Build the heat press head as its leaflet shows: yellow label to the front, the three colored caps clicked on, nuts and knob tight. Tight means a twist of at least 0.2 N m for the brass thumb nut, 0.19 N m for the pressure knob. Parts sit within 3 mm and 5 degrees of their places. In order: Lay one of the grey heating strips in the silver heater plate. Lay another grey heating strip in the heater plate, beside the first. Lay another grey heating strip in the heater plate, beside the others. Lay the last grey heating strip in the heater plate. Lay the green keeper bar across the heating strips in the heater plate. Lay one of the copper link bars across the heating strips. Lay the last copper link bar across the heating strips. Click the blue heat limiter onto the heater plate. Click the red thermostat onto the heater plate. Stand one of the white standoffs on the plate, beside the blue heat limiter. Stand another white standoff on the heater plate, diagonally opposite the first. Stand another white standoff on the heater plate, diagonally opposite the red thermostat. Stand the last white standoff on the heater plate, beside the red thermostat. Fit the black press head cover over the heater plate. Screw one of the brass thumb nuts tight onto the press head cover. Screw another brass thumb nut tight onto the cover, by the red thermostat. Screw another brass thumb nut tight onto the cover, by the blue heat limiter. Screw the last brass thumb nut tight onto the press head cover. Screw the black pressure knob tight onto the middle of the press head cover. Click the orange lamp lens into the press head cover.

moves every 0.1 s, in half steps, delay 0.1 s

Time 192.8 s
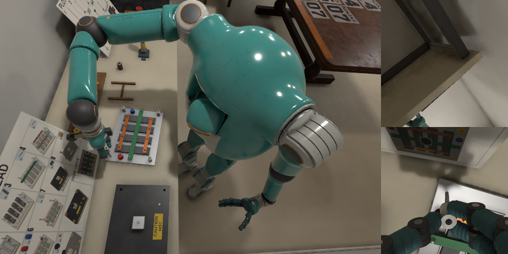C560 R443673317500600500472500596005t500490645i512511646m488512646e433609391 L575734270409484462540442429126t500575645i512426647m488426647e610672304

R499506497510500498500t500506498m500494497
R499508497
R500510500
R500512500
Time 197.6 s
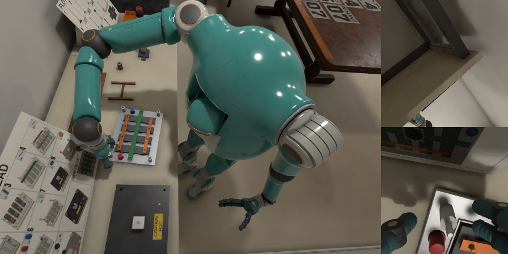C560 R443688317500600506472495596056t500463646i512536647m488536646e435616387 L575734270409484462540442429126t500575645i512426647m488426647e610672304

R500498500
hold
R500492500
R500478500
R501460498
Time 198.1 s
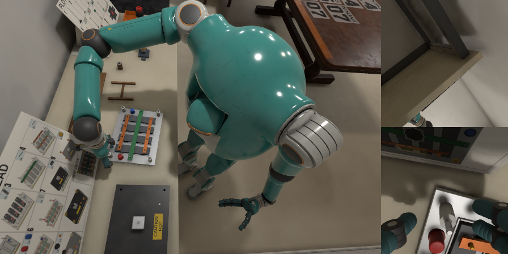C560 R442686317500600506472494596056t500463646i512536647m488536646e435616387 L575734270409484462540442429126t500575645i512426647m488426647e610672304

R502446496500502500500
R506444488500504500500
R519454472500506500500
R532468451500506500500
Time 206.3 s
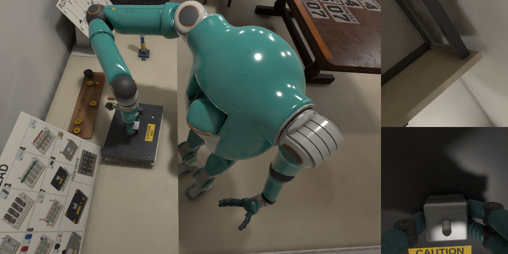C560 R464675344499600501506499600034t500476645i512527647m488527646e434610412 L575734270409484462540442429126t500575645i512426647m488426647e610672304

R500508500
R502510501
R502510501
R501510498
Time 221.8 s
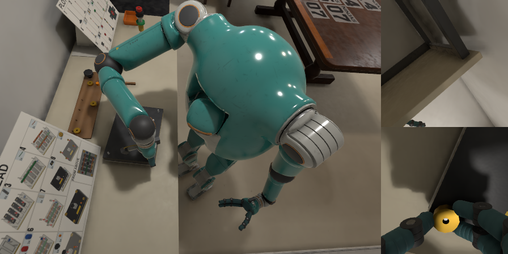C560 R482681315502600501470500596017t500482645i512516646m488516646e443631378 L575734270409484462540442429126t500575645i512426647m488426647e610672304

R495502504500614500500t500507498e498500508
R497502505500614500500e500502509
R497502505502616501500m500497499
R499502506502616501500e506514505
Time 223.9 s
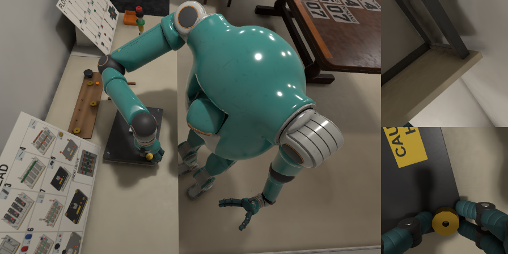C560 R482681316500600498598499480023t500480645i512520646m488520646e443634380 L575734270409484462540442429126t500575645i512426647m488426647e610672304

R498500499500386500500
R500500500501386498500t500498500i500501500m500501500
R498500499501386498500m500501500
R499500497500386500500i500502500
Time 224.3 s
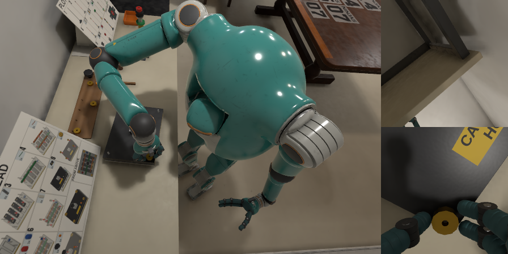C560 R482681315502600499574499568027t500477645i512521646m488522646e439623378 L575734270409484462540442429126t500575645i512426647m488426647e610672304

R501500498500386500500
R501500498500386500500
R502500501500386500500
R502500501500388500500
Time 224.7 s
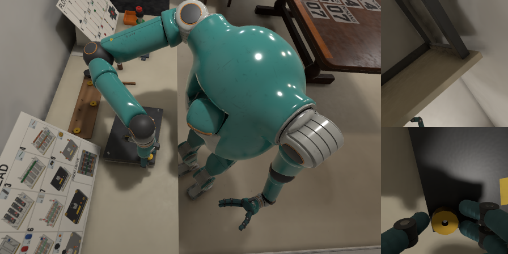C560 R482681315501600500508500600029t500476645i512523646m488523646e438618376 L575734270409484462540442429126t500575645i512426647m488426647e610672304

R500500500498386499500
R500500500498386499500
R502500501500386500500e495468488
R502500501500386500500
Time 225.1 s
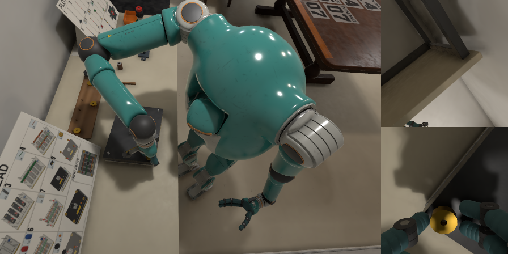C560 R482681315500600500423500564029t500476645i512523646m488523646e436611373 L575734270409484462540442429126t500575645i512426647m488426647e610672304

R500500500500388500500
R500500500501388498500
R502500501501386498500
R500500500498386499500
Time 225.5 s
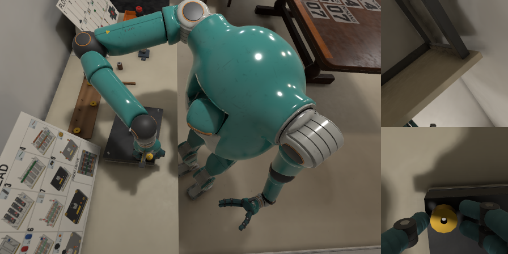C560 R482681315500600501400500495029t500476645i512523646m488523646e436607372 L575734270409484462540442429126t500575645i512426647m488426647e610672304

R499500502498386499500
R499500502501386498500
R500500500501386498500e500472491
R498500499500386500500
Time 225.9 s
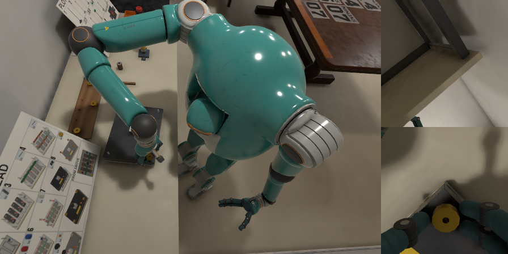C560 R482681316500600500438500422029t500476645i512523646m488523646e436602371 L575734270409484462540442429126t500575645i512426647m488426647e610672304

R498500499498390499500
R500500500501402498500
R500498500500418500500
R500500500500452500500
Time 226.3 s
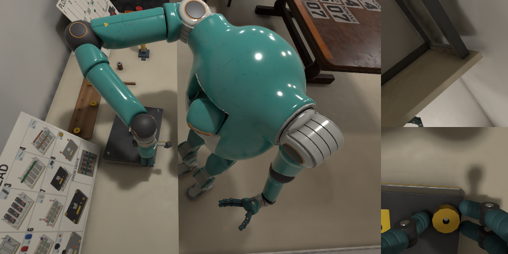C560 R482681315500600500520500402029t500476645i512523646m488523646e436597369 L575734270409484462540442429126t500575645i512426647m488426647e610672304

R500500500500484500500
hold
hold
Rt500505500i500496500m500496500
hold
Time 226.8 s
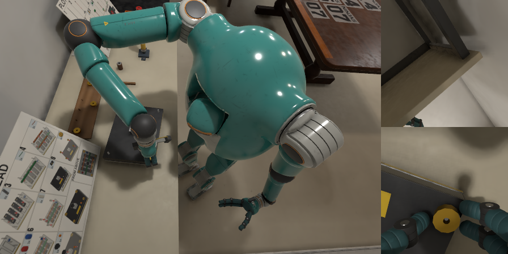C560 R482681316500600500534500406029t500476645i512523646m488523646e436596369 L575734270409484462540442429126t500575645i512426647m488426647e610672304

hold
Rt500503500i500496500m500497500
Rt500505498i500497499m500497499
Rt500513495i500491497m500491497
Rt500516493i500489496m500489496
Rt500514494
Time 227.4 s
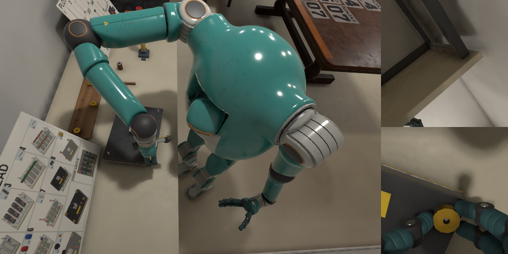C560 R482681316500600500534500406017t500483645i512517646m488517645e436596369 L575734270409484462540442429126t500575645i512426647m488426647e610672304

R500500500500508500500
R500500500500526500500t500513495m500491497
R500498500500554500500t500512495i500491497
R500500500500586500500
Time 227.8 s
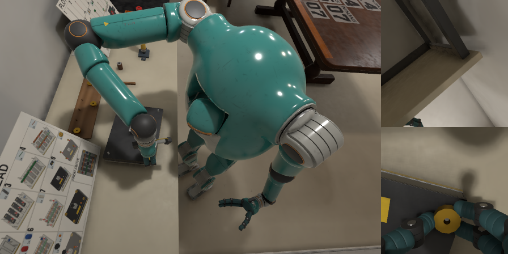C560 R482682316500600500520500402016t500484644i512517645m488516645e436597369 L575734270409484462540442429126t500575645i512426647m488426647e610672304

R500500500500606500500
R498498499500612500500e500514504
R498500499500612500500
R498500499502614501500
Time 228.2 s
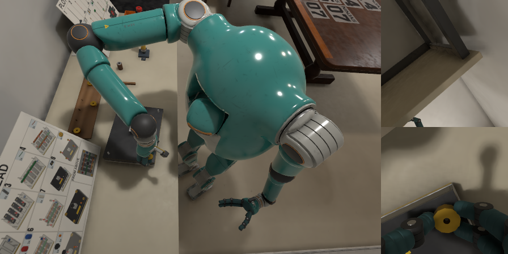C560 R482682316501600500437500422016t500483644i512517645m488516645e436602371 L575734270409484462540442429126t500575645i512426647m488426647e610672304

R498500499501614503500
R498500499499614502500m500493498
R496500500499614502500
R496500500500614500500
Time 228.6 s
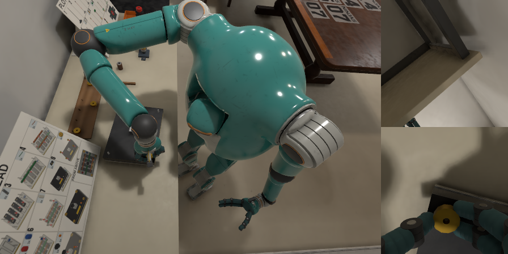C560 R483681315500600500400500496016t500483645i512516645m488515645e436607372 L575734270409484462540442429126t500575645i512426647m488426647e610672304

R497500501502614501500
R497500501502614501500t500512496i500493498m500494498
R496500503502614501500
R496500503499614502500
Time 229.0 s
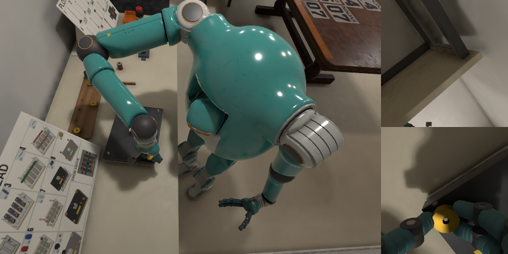C560 R482681315501600500423500564016t500482645i512516645m488515645e436611374 L575734270409484462540442429126t500575645i512426647m488426647e610672304

R496500503501614503500i500494498m500495498
R496500503502614501500t500511496i500495498e505522507
R496500503502614501500m500496499
R498500504502614501500t500510497i500496499
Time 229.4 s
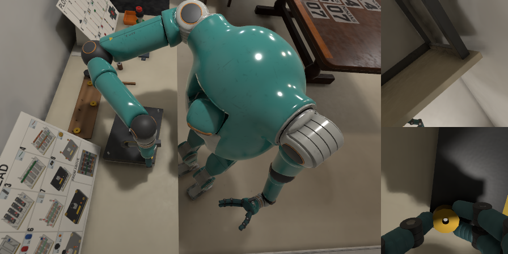C560 R482681315500600500498500600016t500482645i512516646m488515645e438617375 L575734270409484462540442429126t500575645i512426647m488426647e610672304

R497500505502612501500m500496499
R497500505502612501500t500509497
R500500504502614501500m500497499
R500502504502614501500t500507498i500497499
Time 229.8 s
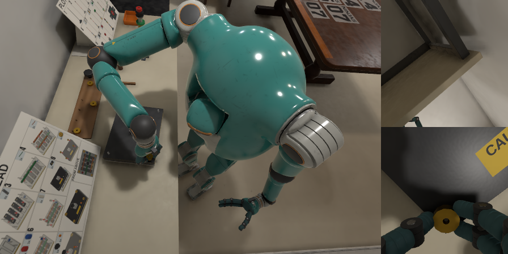C560 R482681315500600500581500559017t500482645i512517646m488516646e440626378 L575734270409484462540442429126t500575645i512426647m488426647e610672304

R500502504502612501500t500506498m500498499
R502500505502612501500t500505498i500498499
R502500505499606502500m500498499
R503500504499592502500
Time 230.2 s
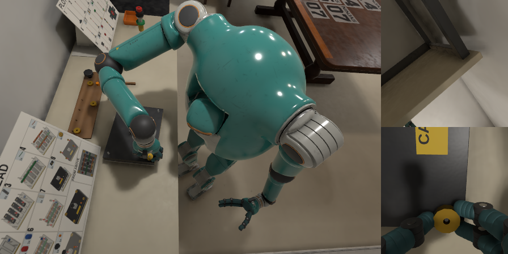C560 R482681315500600500600500490017t500483645i512517646m488517646e443631379 L575734270409484462540442429126t500575645i512426647m488426647e610672304

R504500502500564500500i500497499m500497499
R504500502501530498500t500506498i500496499m500495499
R502500501t500507497i500495498m500495498
Rt500508497m500494498
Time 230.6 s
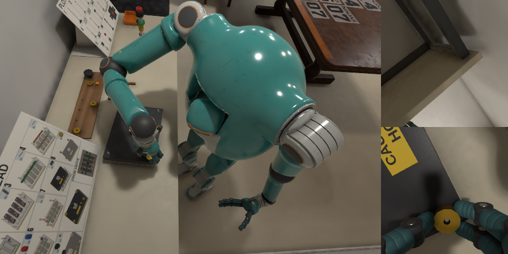C560 R482681315500600500588500453017t500483645i512517646m488517646e445636380 L575734270409484462540442429126t500575645i512426647m488426647e610672304

Ri500494498
R502500501500498500500t500504499i500497500m500497500
R502500501500496500500t500499500i500501500m500500501
R502500501500486500500t500498500i500502500m500502500
R502500501500470500500t500497500i500503500m500503500
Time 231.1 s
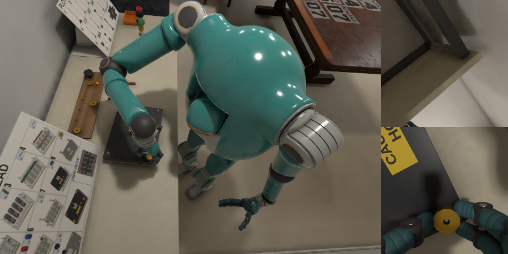C560 R482681315500600500589500455019t500482645i512518646m488517647e445636380 L575734270409484462540442429126t500575645i512426647m488426647e610672304

R502500501500444500500t500497500i500504500m500504500
R500500500500414500500i500503500
R498500499500396500500m500502500
R498500499500390500500
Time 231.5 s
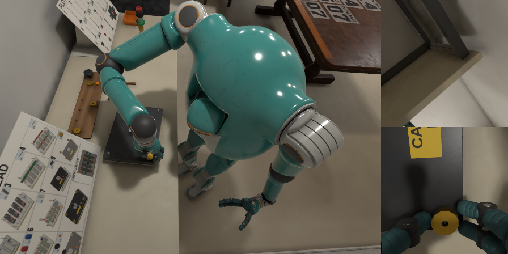C560 R482681315500600500600500504026t500478645i512521646m488521647e443632379 L575734270409484462540442429126t500575645i512426647m488426647e610672304

R500500500500388500500t500499500
R500500500500388500500t500498500i500501500m500501500
R500500500501386498500
R500498500501388498500
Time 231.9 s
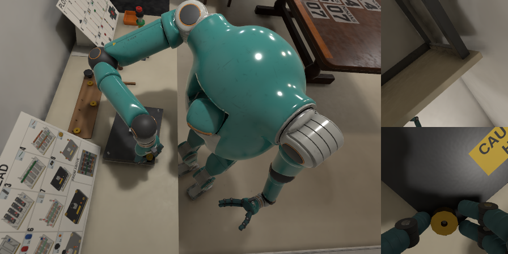C560 R482682315500600500564500577028t500477645i512522646m488522647e440625378 L575734270409484462540442429126t500575645i512426647m488426647e610672304

R500498500500388500500
R500500500498388499500e489464490
R501500498499386497500
R500500500501386498500
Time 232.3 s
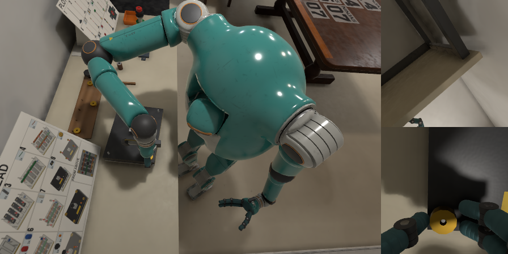C560 R482682315500600500485500599029t500476645i512522646m488522647e438617376 L575734270409484462540442429126t500575645i512426647m488426647e610672304

R500500500500388500500
R500500500500388500500
R501500503500388500500
R500500500501388498500
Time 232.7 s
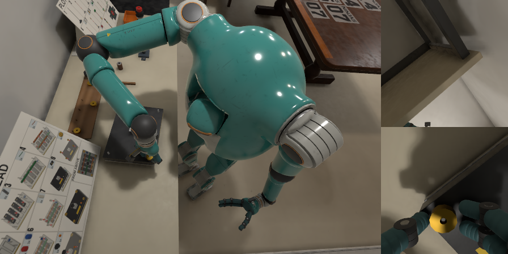C560 R482682316500600500411500545029t500476645i512522646m488522647e436610373 L575734270409484462540442429126t500575645i512426647m488426647e610672304

R500500500501388498500
R500500500498388499500
R500500500498388499500e499470493
R499500502500386500500
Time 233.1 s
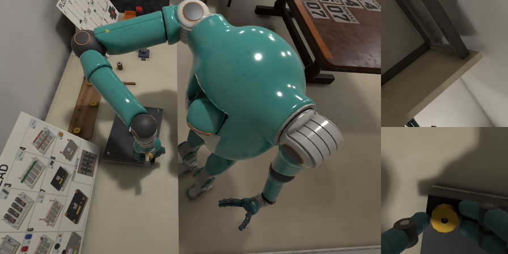C560 R482682316500600500404500474029t500476645i512522646m488522647e436606372 L575734270409484462540442429126t500575645i512426647m488426647e610672304

R500498500500388500500
R500500500501388498500
R497500501501388498500
R498500499500388500500
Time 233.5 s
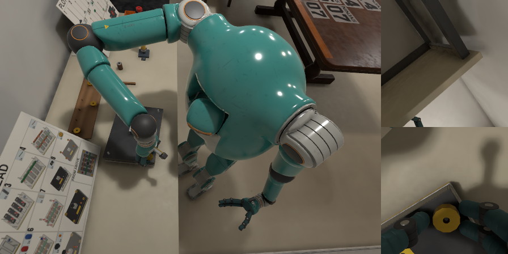C560 R482682316500600500456500410029t500476645i512522646m488522647e436601370 L575734270409484462540442429126t500575645i512426647m488426647e610672304

R500500500500394500500
R500500500500408500500
R500500500500436500500
R500500500500470500500
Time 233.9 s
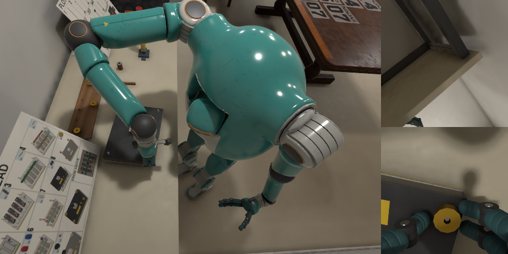C560 R482682316500600500526500404029t500476645i512522646m488522647e436597369 L575734270409484462540442429126t500575645i512426647m488426647e610672304

hold
hold
Rt500504500i500497500m500496500
Rt500505500i500496500m500495500
Rm500495500
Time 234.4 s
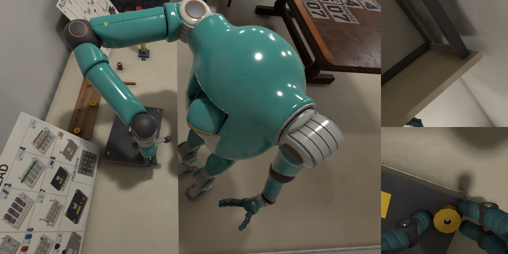C560 R482682316500600500533500406024t500479645i512521646m488520647e436596369 L575734270409484462540442429126t500575645i512426647m488426647e610672304

Rt500503500i500496500
Rt500504498i500497499m500497498
Rt500510496i500493498m500492497
R500500500500502500500t500507497i500495498m500495498
R500500500500516500500t500507497i500494498m500495498
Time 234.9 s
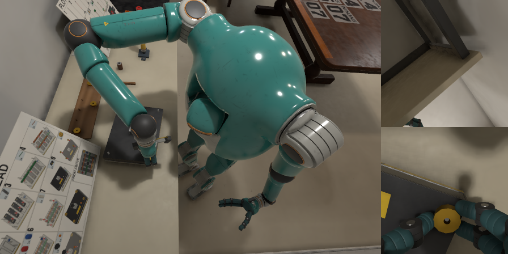C560 R482682316500600500533500406017t500483644i512519646m488517646e436596369 L575734270409484462540442429126t500575645i512426647m488426647e610672304

R500500500500538500500t500507497i500494498m500494498e499500502
R500498500500570500500t500509497i500492498m500493498
R500498500500598500500m500492498
R500500500500610500500t500510497i500491498
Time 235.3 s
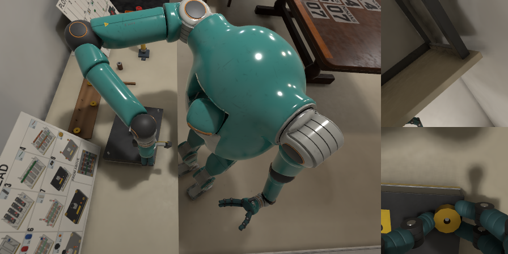C560 R482682316500600500495500400017t500483644i512518646m488516646e436597369 L575734270409484462540442429126t500575645i512426647m488426647e610672304

R500500500500614500500t500511496i500491497
R500500500500614500500
R500500500499614502500i500492497
R500500500501614503500
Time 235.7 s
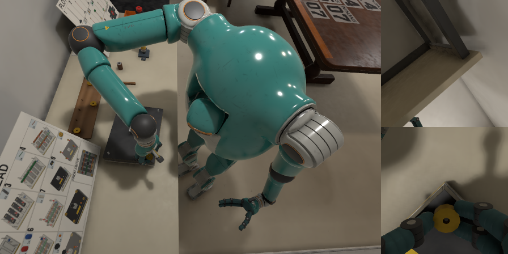C560 R482682316501600500422500438016t500483645i512517646m488515646e436602371 L575734270409484462540442429126t500575645i512426647m488426647e610672304

R498500499502614501500t500509497i500493498m500495499
R498500499500612500500i500494498
R498500499499612502500t500508497m500496499e501518507
R498500499499614502500i500495498m500497499
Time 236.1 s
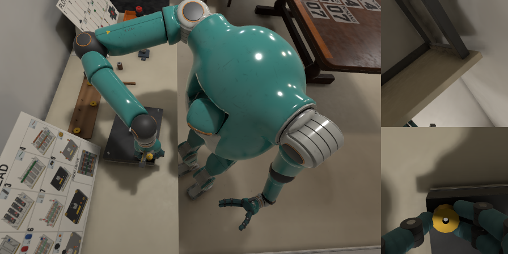C560 R483682315500600500401500517017t500482645i512517646m488515646e436608373 L575734270409484462540442429126t500575645i512426647m488426647e610672304

R497500501500614500500t500507498i500496499
R497500501500612500500i500497499m500498499
R497500501502614501500t500506498
R497500501502614501500m500499499
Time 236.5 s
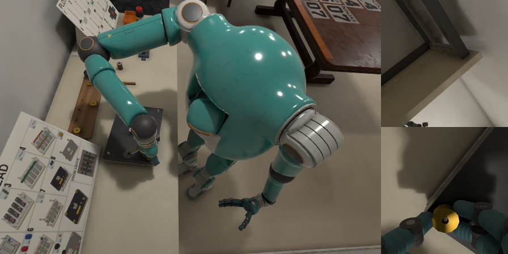C560 R482682315500600500457500590017t500482645i512517646m488515646e437615375 L575734270409484462540442429126t500575645i512426647m488426647e610672304

R496500503502612501500t500506498i500498499
R496500503501614503500
R496502503501614503500
R498502504500612500500t500507497i500497499m500497499
